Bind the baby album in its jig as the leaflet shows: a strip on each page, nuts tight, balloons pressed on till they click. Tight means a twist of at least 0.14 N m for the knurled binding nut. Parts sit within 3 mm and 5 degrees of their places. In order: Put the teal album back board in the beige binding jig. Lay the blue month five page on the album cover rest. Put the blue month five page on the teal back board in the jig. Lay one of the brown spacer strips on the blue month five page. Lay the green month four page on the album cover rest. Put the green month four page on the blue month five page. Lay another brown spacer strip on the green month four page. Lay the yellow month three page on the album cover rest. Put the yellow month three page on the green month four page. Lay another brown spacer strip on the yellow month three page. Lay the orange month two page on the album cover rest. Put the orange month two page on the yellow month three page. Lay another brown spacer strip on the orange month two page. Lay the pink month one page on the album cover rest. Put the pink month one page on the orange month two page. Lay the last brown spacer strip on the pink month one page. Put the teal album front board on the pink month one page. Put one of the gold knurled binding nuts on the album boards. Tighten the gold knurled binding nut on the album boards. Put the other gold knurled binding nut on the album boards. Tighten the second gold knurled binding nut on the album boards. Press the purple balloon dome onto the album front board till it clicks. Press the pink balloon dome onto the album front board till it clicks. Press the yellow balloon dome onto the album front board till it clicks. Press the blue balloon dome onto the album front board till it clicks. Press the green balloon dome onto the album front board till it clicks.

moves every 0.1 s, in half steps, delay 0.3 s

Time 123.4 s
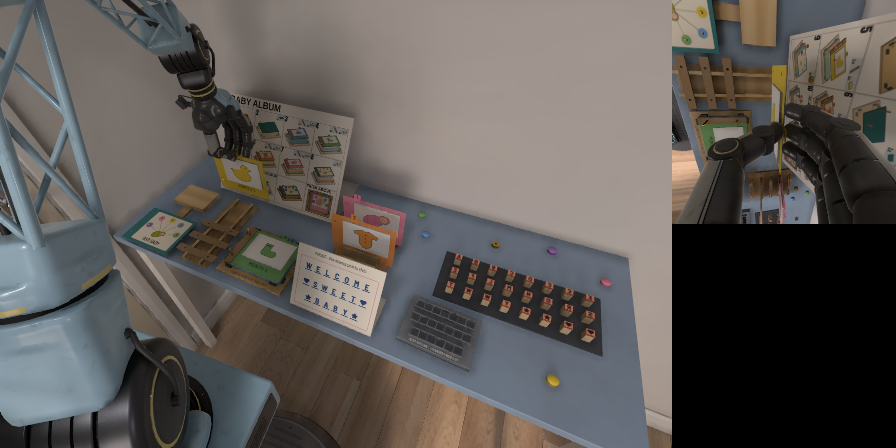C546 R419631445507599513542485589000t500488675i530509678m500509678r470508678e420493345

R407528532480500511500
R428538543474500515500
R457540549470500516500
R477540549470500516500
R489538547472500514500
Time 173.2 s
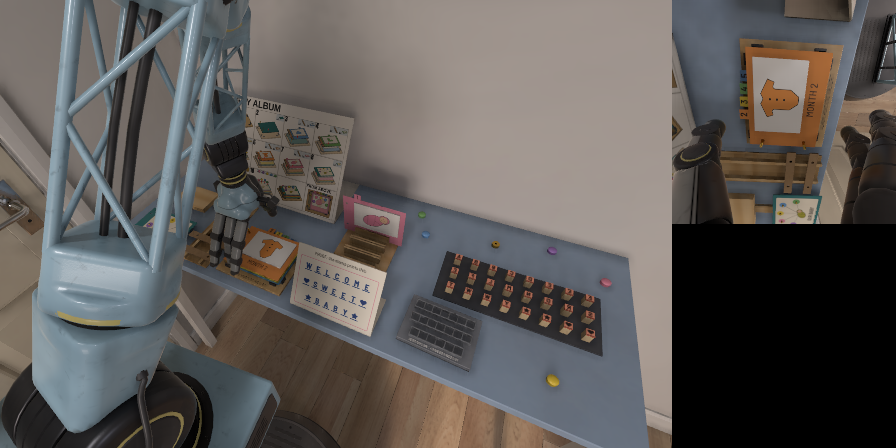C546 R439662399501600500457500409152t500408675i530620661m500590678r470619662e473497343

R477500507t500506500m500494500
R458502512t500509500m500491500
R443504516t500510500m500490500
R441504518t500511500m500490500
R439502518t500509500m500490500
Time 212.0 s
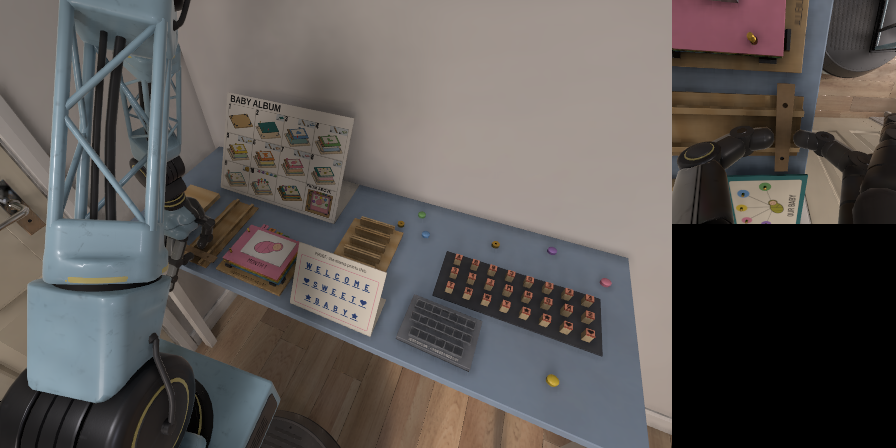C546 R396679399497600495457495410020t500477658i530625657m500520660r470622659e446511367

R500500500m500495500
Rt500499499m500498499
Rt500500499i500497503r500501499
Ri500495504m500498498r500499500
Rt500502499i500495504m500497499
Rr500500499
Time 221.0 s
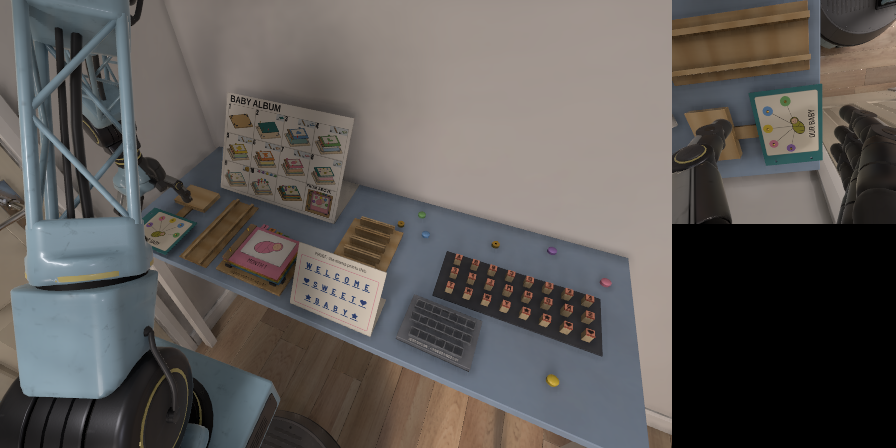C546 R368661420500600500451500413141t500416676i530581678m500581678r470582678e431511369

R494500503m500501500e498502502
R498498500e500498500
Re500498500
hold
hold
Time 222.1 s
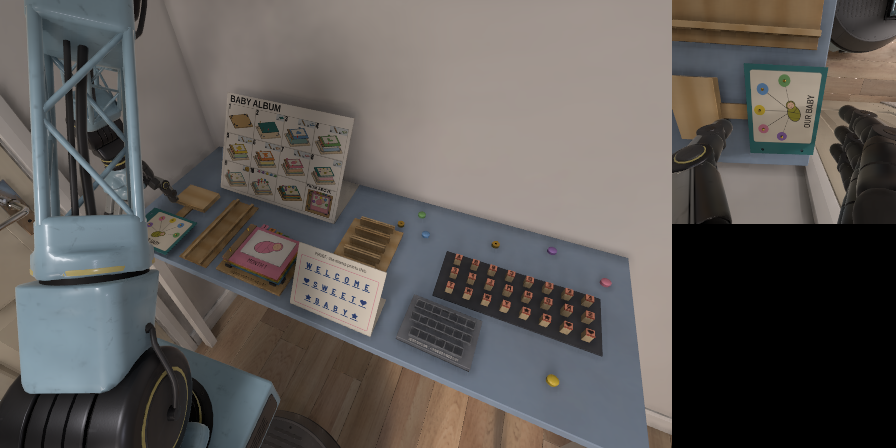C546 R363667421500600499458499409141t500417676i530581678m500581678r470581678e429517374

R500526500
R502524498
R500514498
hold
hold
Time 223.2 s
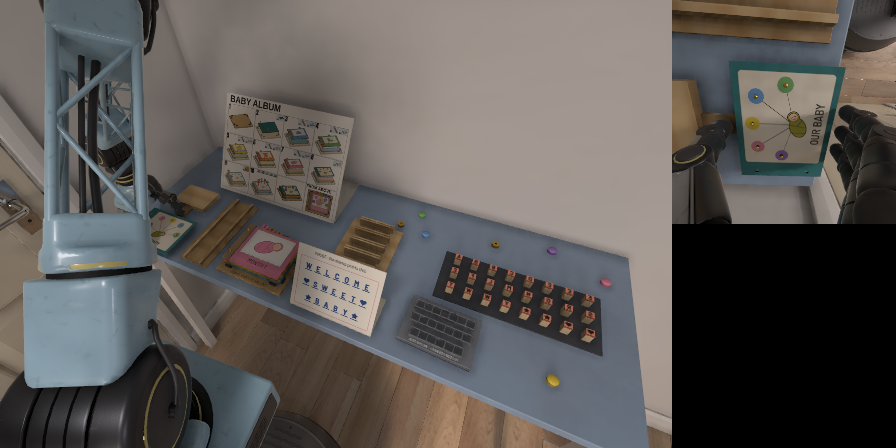C546 R363677421499600499458498409139t500417676i530578678m500580678r470579678e427522377

Rt500498500i500499500m500501500r500499500
Rt500501502i500497501m500498501r500497501
Rt500503502i500496501m500497501r500496501
Rt500505502i500497501r500497501
Rt500507501i500495500m500496500r500495500
Rr500496500
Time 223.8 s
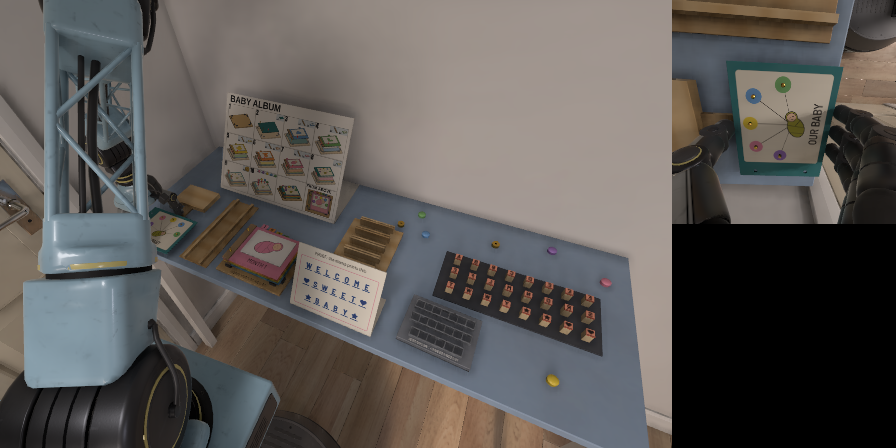C546 R363677421499600499458499409127t500421677i530572678m500572679r470572678e427522377

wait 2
R502474500
R506450497
R526444487
R551456479
R580470473
R607482470
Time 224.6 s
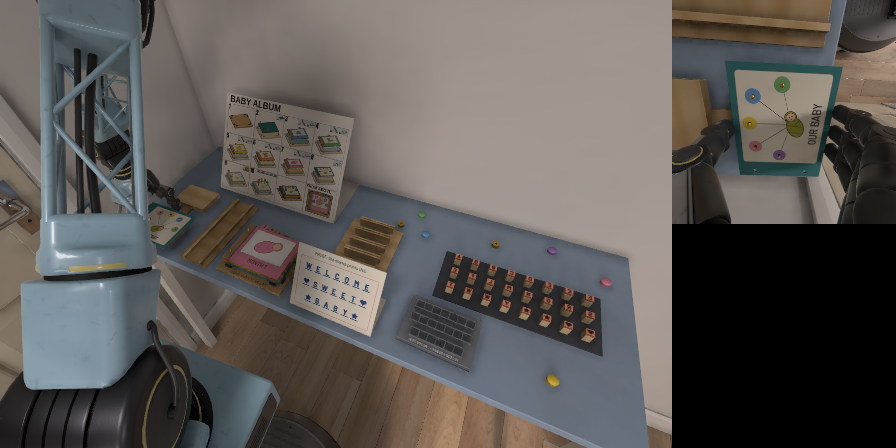C546 R365669420499600499458499409126t500421676i530571678m500571678r470571678e430516373

R621492472
R623496472
R623498474
R623498474498502500500
R621500470
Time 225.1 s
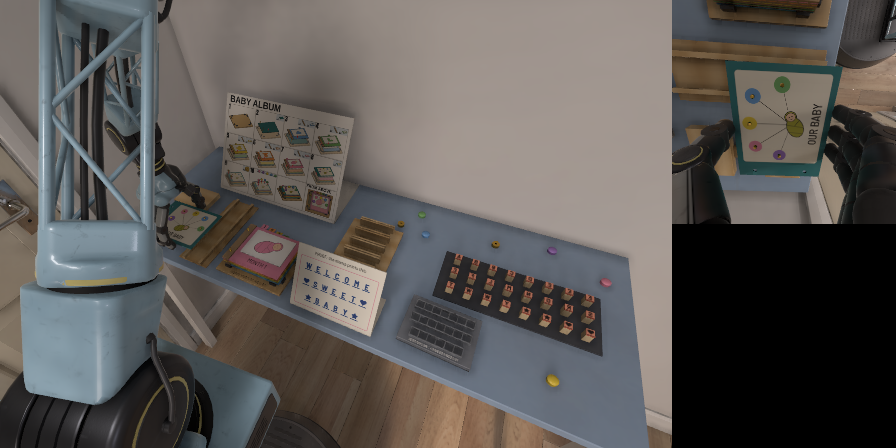C546 R393664413499600499458499409126t500421676i530571678m500571678r470571678e447506363

R620502466
R617504460
R615506455
R610508452
R601508453
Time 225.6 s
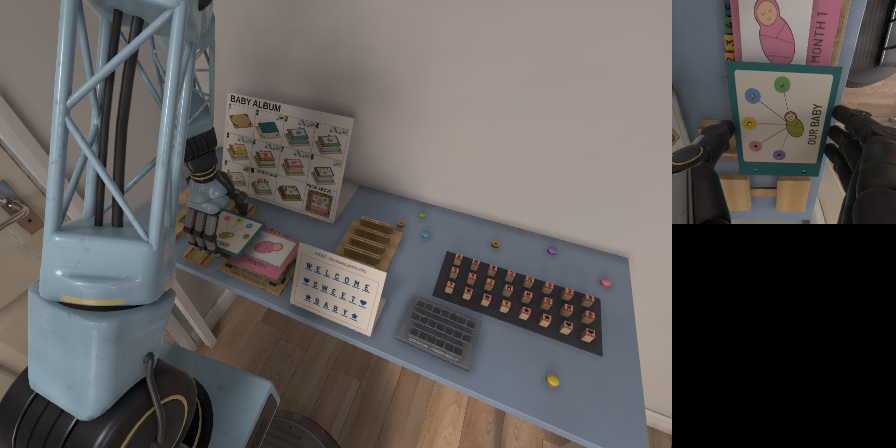C546 R425665404499600499457498410126t500421676i530571678m500571678r470571678e465501351

R576506464
R550504477
R528504488
R515502492
R506500497
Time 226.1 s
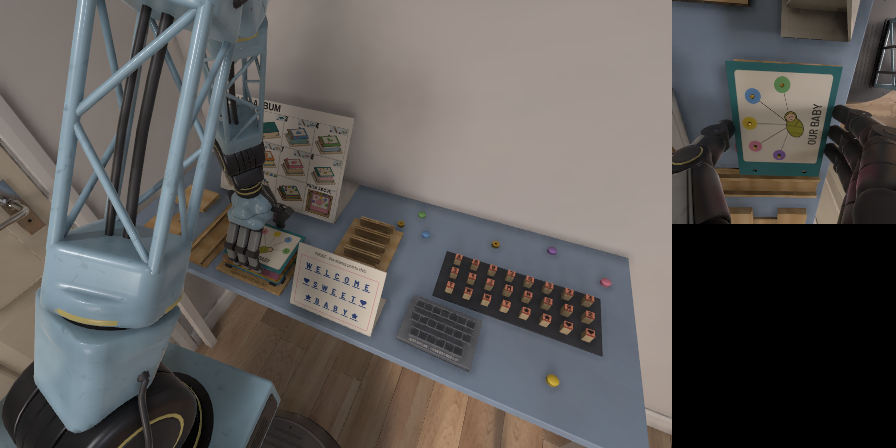C546 R448666394499600499457498410126t500421676i530571678m500571678r470571678e476498342

hold
hold
hold
hold
R492500503
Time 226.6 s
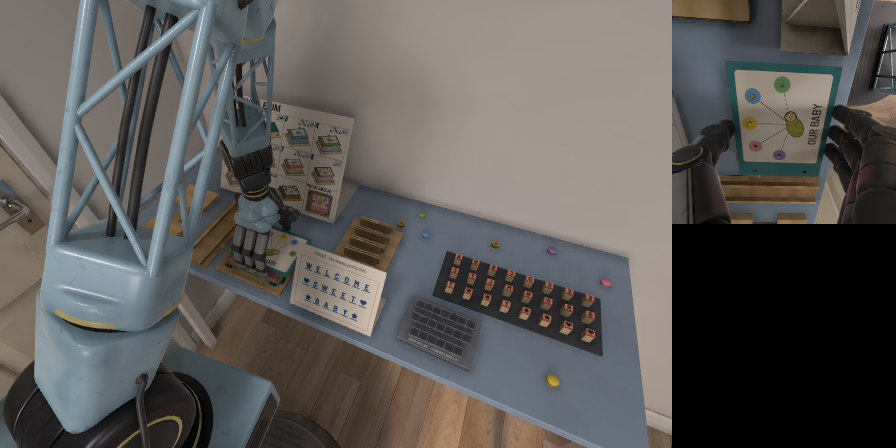C546 R450667393499600498457498410126t500421676i530571678m500571678r470571678e477498341

R481500505
R475502509
R475502509502502500500
R481502507
R487502504
R492502501
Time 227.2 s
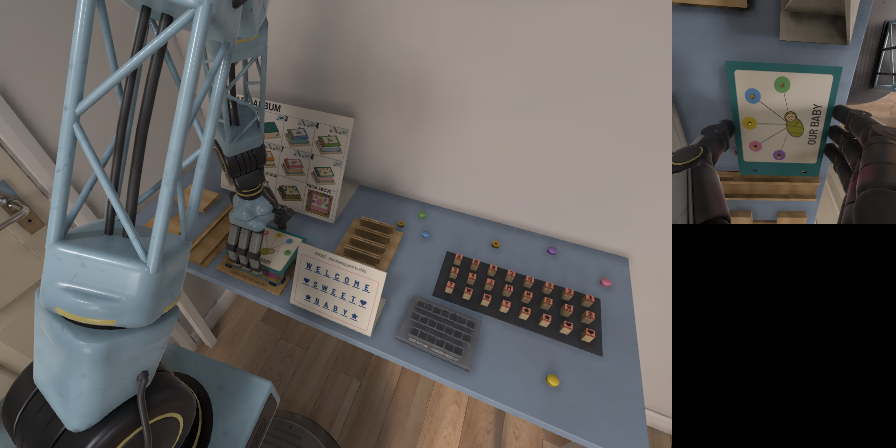C546 R446667395499600499457499410126t500421676i530571678m500571678r470571678e474498344

R496502501
R498504500
R500508500
R500512500
R500512500
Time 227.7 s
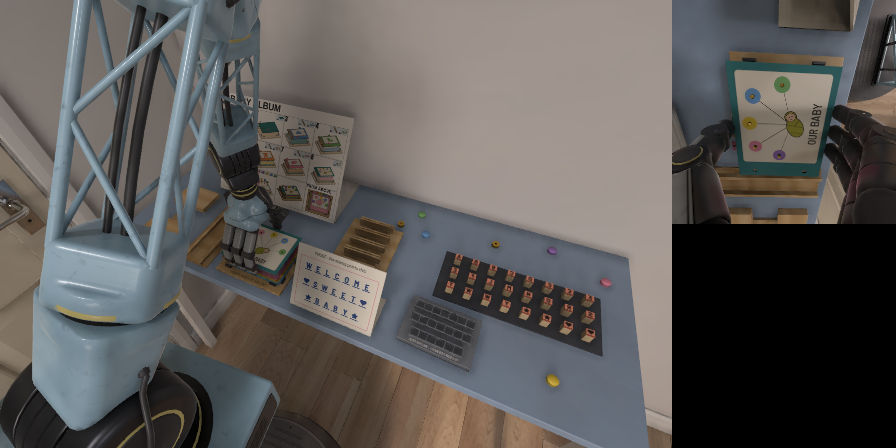C546 R443668396499600499456499410126t500421676i530571678m500571678r470571678e473499345

R500508500
R500506500
hold
hold
hold
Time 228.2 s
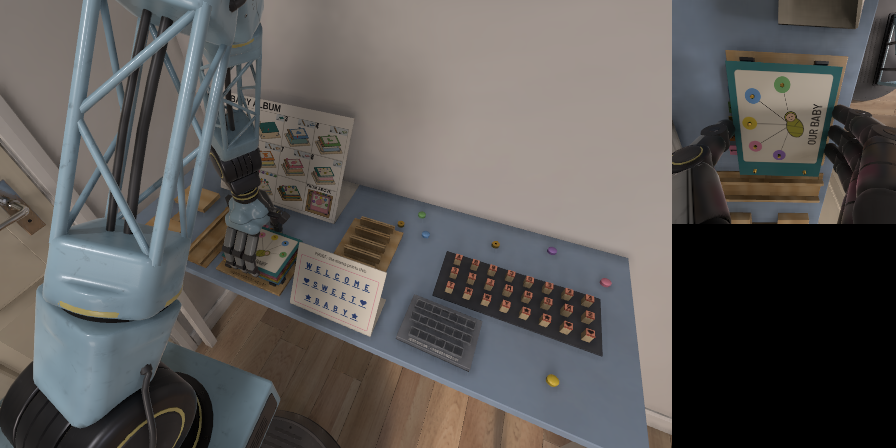C546 R443671396499600499456499410126t500421676i530571678m500571678r470571678e473500348

R500500498
R502502498
hold
Rt500505501i500497501
R500498500t500502500i500499500m500499500r500499500
Rt500499500i500501500m500501500r500501500
R500496500
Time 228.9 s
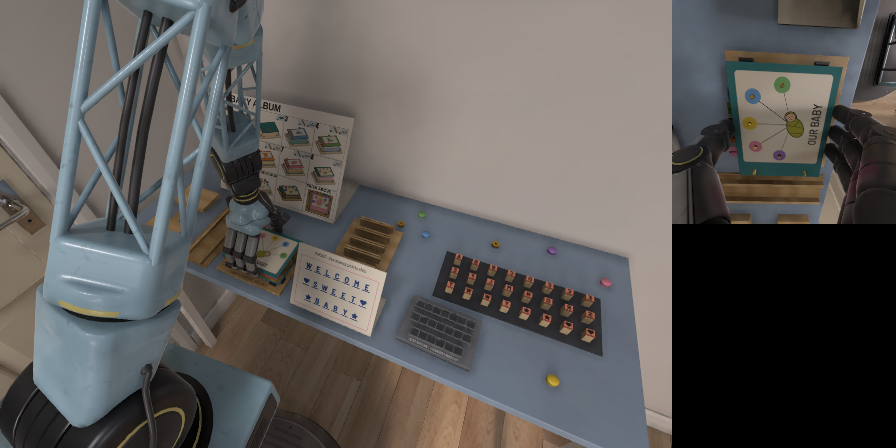C546 R444671396499600499456499410127t500421676i530571678m500571678r470571678e473501348

R500496500t500499500i500501500m500501500r500501500
R500496500t500499500i500501500m500501500r500501500
R500492500t500497500i500503500m500503500r500503500
R500476500t500495500i500508500m500508500r500508500
R500460500t500496500i500509500m500508500r500508500
R501458504500498500500t500499500i500506500
R503468506500498498500t500501500
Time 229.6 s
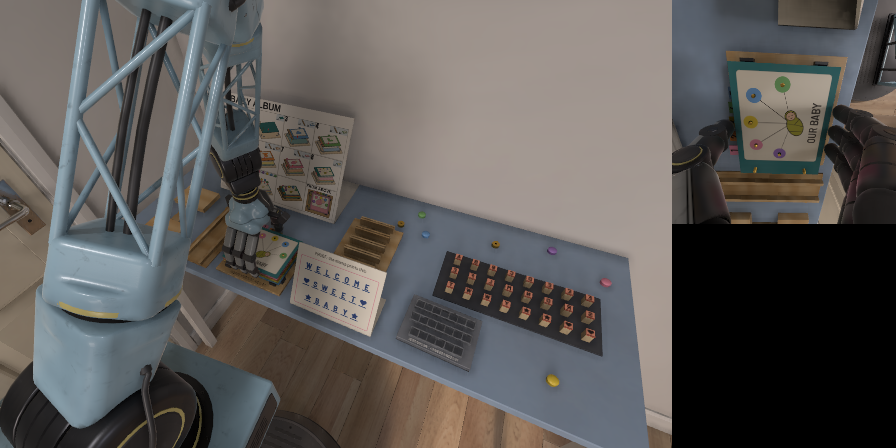C546 R444669395499600499456499410132t500418676i530574678m500574678r470574678e473499345

R503484506
R500494502
hold
R500500500
hold
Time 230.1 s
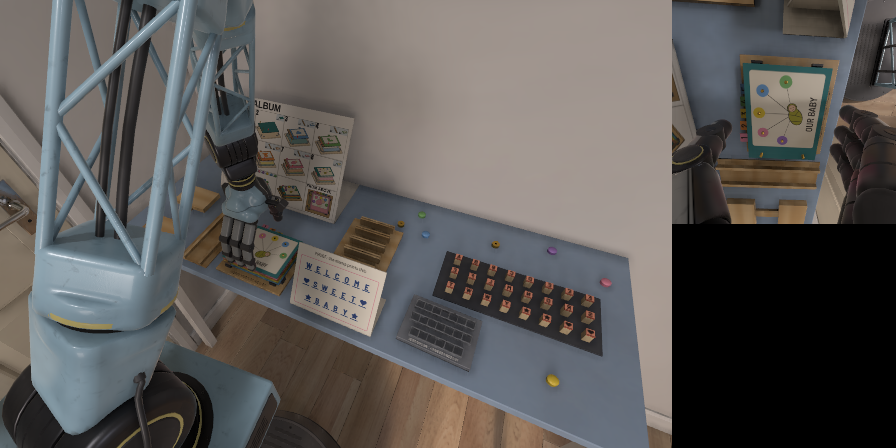C546 R444661396500600500457500410141t500416676i530581678m500581678r470581678e473496340

Rt500499500i500507499m500502500r500507499
Rt500496501i500516495m500505500r500517495
Rt500494501i500532487m500507500r500532487
Rt500493500i500530486m500507500r500530486
Rt500495500i500523487r500523487
Ri500512491r500512491
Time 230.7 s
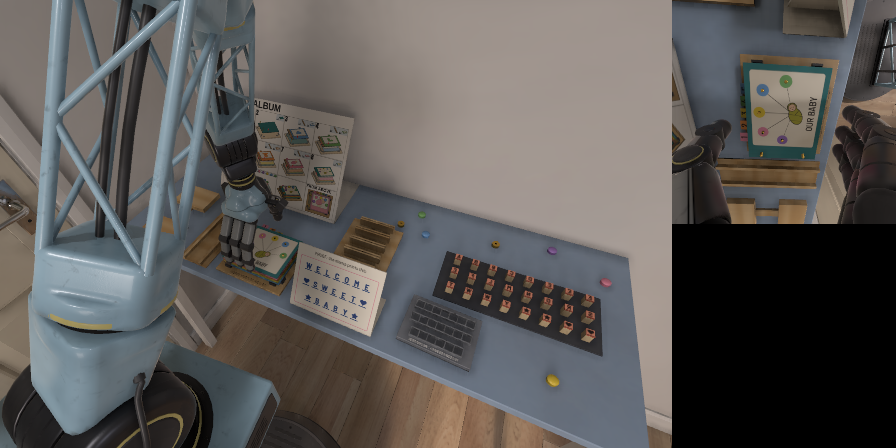C546 R444661396500600500457500410148t500414676i530592675m500585678r470592675e473496340

Rt500499500i500508493r500507494
hold
R504500501500502500500t500502500m500498500
R528500502500514500500t500505500m500494500r500504496
R560500504500532500500t500508500m500492500
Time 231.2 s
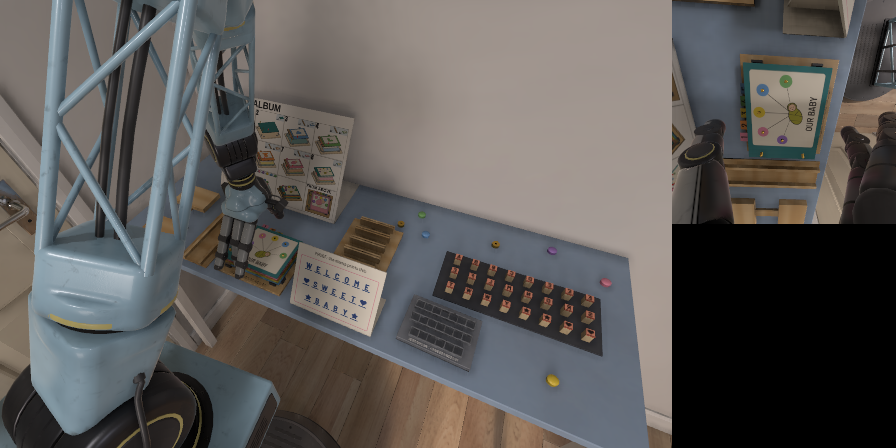C546 R444661396500600500457500410152t500407676i530623658m500591678r470620661e473496340

R592498507500552500500t500510500m500490500
R612498507500568500500t500510500m500490500
R620496506500576502500t500509500m500490500
R621496504500578502500t500507499m500490499
R621496502498578500500t500506499m500489500
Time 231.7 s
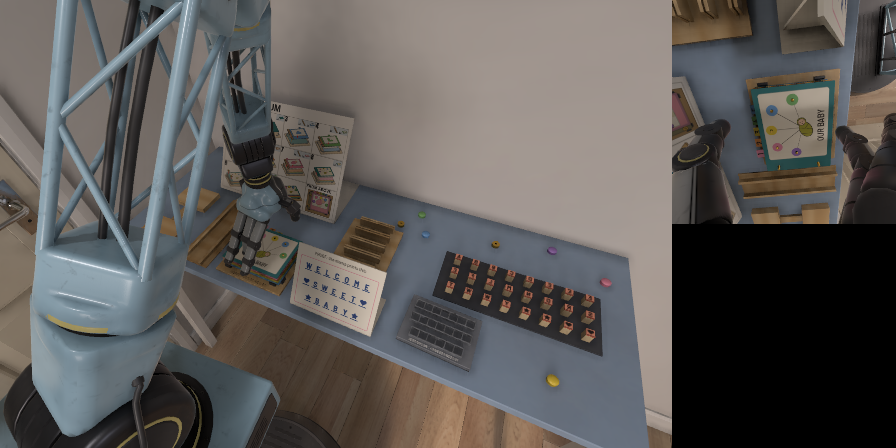C546 R459661398500600499433499426139t500417677i530625657m500580678r470620661e478496336

R623496503498576500500t500506499m500489500
R625498503500572500500t500507499m500489500
R627500503500570498500t500508500m500489500
R624502511500564498500t500509500m500489500
R620508521500556500500t500509500m500488500
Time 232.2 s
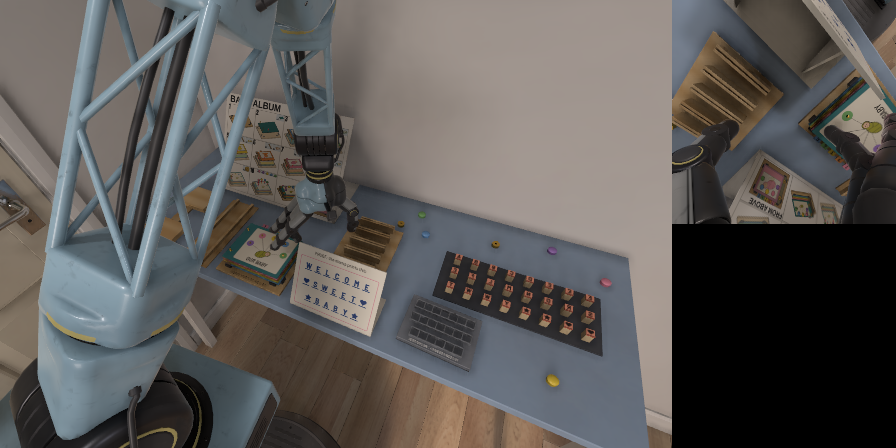C546 R491660399497600499401497490112t500428676i530625657m500563678r470620661e488498332

R614518536500550500500t500509500m500488495
R606528551500544498500t500509500m500488489
R587536573500538498500t500509500m500489485
R569540582500534498500t500509500m500490487
R548536575502526498500t500509498m500491492
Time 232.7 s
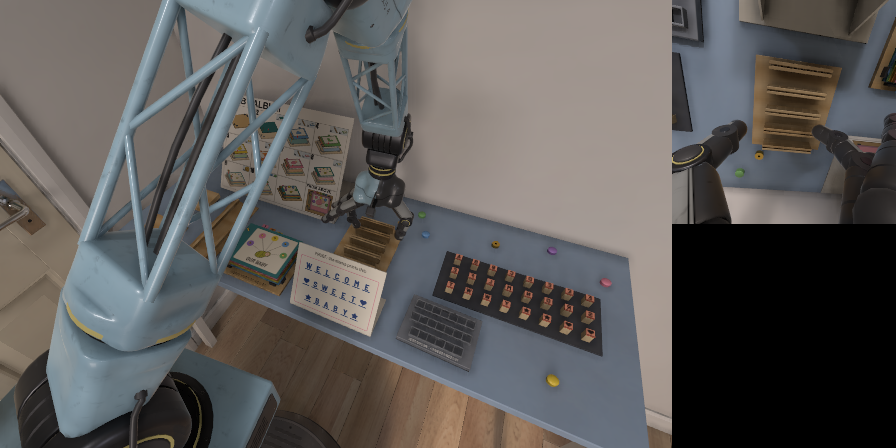C546 R524663405496600501410496543081t500439676i530625657m500544675r470620661e499507336

R528526558502518498500t500510493m500491497
R512512532t500511488m500497499
Rt500511485m500496500
Rt500511488
Rt500510493
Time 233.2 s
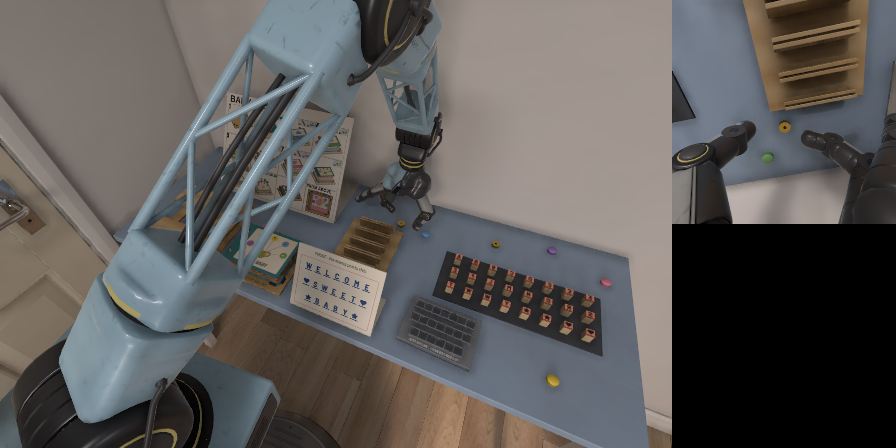C546 R539671423496600501424496565051t500454672i530625657m500529660r470620661e505521348

R500500500500500498500t500508497
Rt500498503m500499499
Rt500495504i500496503m500496499r500503497
Rt500503500i500500501m500500501r500505496
R500504502t500505498m500500501
